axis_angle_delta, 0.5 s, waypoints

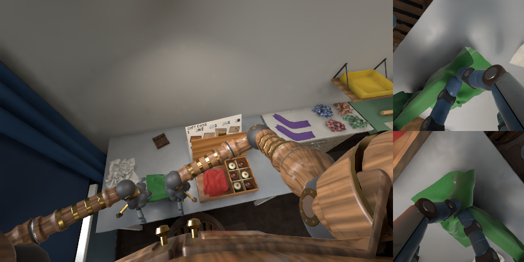R 336 45 160, 5 0 -100, 1 100 0, 0, tips 0 -9 179, 116 0 177, 0 10 179, -116 0 177. L 338 251 160, 5 0 -100, 1 100 0, 0, tips 0 10 178, 115 0 177, -3 -9 180, -115 0 177. Base. Camera 105 -11 1126, 55 -11 -83, -19 -98 0

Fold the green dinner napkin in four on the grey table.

right position: 1.0 -0.1 -0.2; rotation: -0.48 0.69 -0.53 0.9; thumb: 0.0 1.6 -1.0; index: 0.0 0.0 0.0; middle: 0.0 -2.3 -1.5; ring: 0.0 0.0 -0.1
left position: 1.1 0.1 -0.1; rotation: 0.08 1.00 0.00 0.5; gripper: 0.1; thumb: 0.0 -1.4 -0.9; index: 0.0 0.0 0.0; middle: 0.3 2.5 -1.7; ring: 0.0 0.0 0.0
base: 0.0 0.0 0.0
